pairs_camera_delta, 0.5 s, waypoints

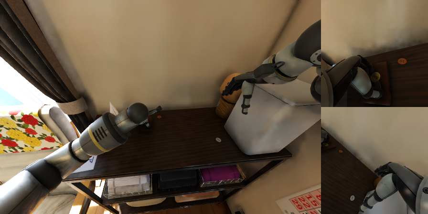R 235 -19 343, 0 79 62, -10 -61 78, 81, tips 13 -10 103, 18 89 104, 3 90 105, -11 90 102, -24 88 86. L -76 81 558, 23 66 71, 53 53 -67, 17, tips 14 -18 91, 14 -59 92, 5 -37 57, -8 -34 51, -18 -34 46. Camera 417, 0 -79 -62

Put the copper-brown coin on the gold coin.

R: position x=+0 y=+0 z=+0 | L: position x=+20 y=-16 z=-17 rotation rx=-3.3 ry=-5.6 rz=+0.4 grip=+1 thumb thumb_x=+0 thumb_y=+0 thumb_z=+0 index index_x=+0 index_y=-1 index_z=+0 middle middle_x=+0 middle_y=+0 middle_z=+4 ring ring_x=+0 ring_y=+1 ring_z=+3 little little_x=+0 little_y=+0 little_z=+2
